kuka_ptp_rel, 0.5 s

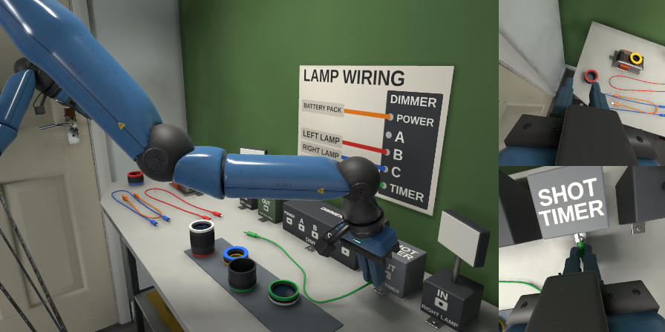R joints 59 33 56 13 -74 -41, 426 -710 47, 31 -11 -94, -34 -94 0, 10. L joints 29 0 137 28 -98 -26, 483 317 276, 70 -14 -70, -20 -98 0, 30. Torso joints 721. Base. Camera -183 -865 448, 77 57 -29, 59 -81 -2

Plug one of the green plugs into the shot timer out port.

R: PTP_REL {A1 -0.88, A2 2.44, A3 -4.27, A4 -0.15, A5 1.92, A6 0.50}
R: GRIP(0.4)
L: PTP_REL {A1 -0.19, A2 0.09, A3 -0.14, A4 -0.16, A5 0.06, A6 0.07}
SET_base({forward -0.1, left 0.0, turn_left -0.05})
